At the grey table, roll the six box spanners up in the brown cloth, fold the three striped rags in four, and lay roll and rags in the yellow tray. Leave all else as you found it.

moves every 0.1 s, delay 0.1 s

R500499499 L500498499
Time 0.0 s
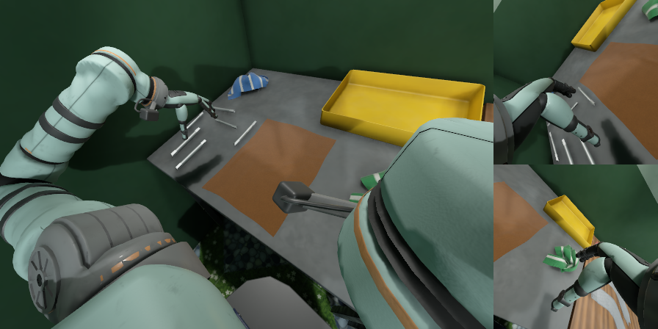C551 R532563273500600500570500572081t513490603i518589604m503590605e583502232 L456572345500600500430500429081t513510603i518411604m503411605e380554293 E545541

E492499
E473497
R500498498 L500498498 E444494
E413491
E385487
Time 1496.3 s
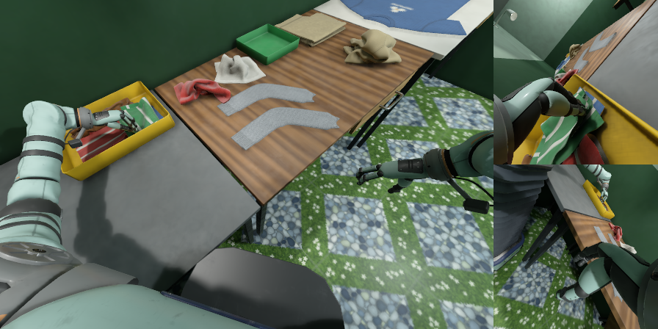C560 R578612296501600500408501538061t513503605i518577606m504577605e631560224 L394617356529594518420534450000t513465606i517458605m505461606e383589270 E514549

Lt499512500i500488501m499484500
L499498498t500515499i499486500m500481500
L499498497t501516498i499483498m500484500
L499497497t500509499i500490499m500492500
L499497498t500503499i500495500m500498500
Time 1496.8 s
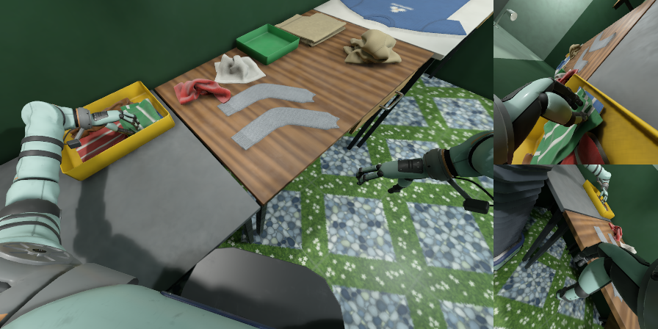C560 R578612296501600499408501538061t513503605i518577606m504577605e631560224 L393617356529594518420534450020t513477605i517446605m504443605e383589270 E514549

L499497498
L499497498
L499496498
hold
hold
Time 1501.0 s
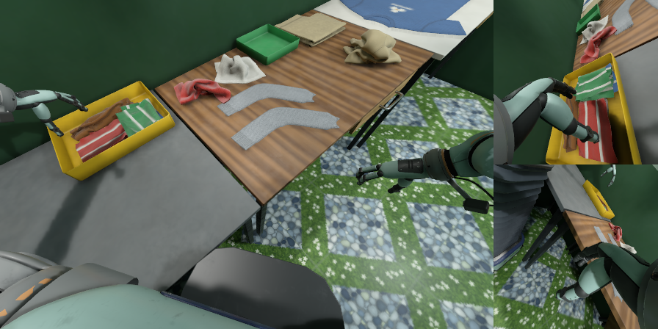C560 R578612296501600500408501538061t513503605i518577606m504577605e631560225 L373586336501600502473502404081t513508604i518412605m503412606e366566246 E514549

L493489459498503500500
L494490459498503500500
L495492458498503500500
L496493458499502500500
L497493458499502500500
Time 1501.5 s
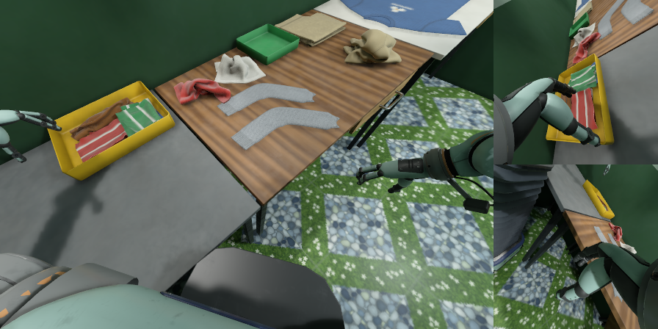C560 R578612296501600499408501538061t513503605i518577606m504577605e631560225 L369581311500600501468501405081t513510603i518412605m503410605e367568225 E514549

L497494457499503500500e508504469
L497494457e510505469
L497494458499502499500
L497494461499502499500
L497495466499502500500
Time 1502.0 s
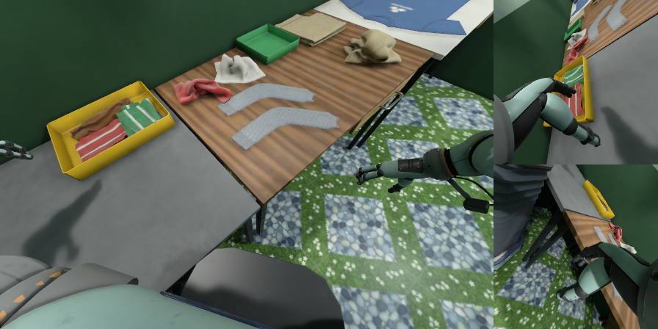C560 R578612296501600500408501538061t513503605i518577606m504577605e631560225 L367578291500600500464500407081t513510603i518412605m503410605e372569210 E514549

L498496475
L499497484500501499500
L500498492
L500499497
hold
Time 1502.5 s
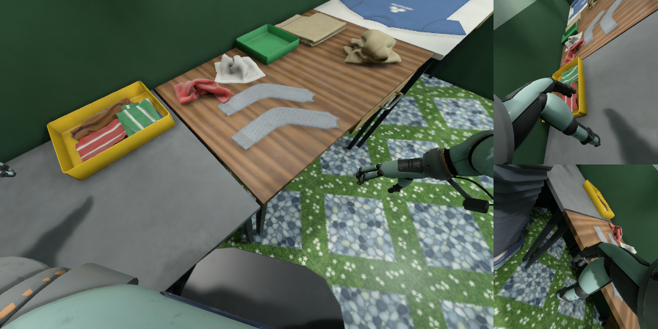C560 R578612297501600499408501538061t513503605i518577606m504577605e630560225 L367577282500600500463500407081t513510603i518412605m503410605e376568201 E514549

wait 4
L499499499
hold
L500499499
hold
hold
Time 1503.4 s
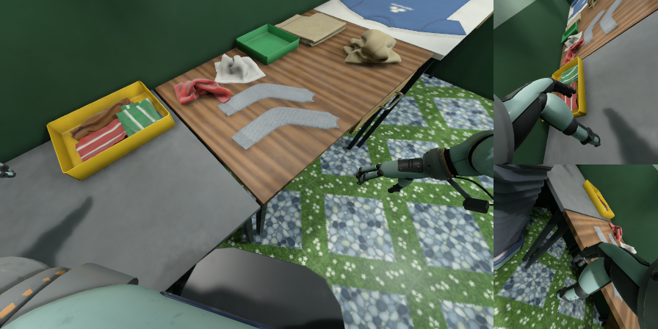C560 R578612297501600500408501538061t513503605i518577606m504577605e631560225 L366577281501600500463500407081t513510603i518412605m503410605e376568201 E514549

hold
hold
hold
hold
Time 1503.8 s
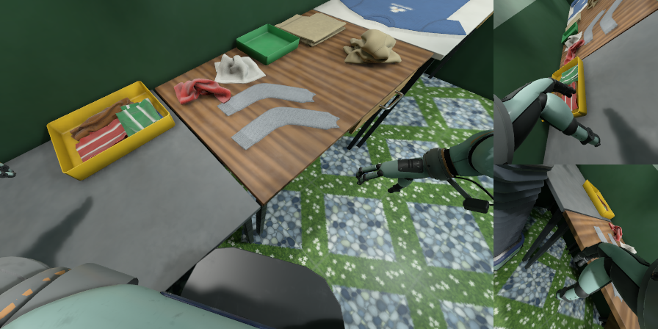C560 R578612297501600500408501538061t513503605i518577606m504577605e631560225 L366577281501600500463500407081t513510603i518412605m503410605e376568201 E514549

hold
hold
hold
hold
hold
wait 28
done
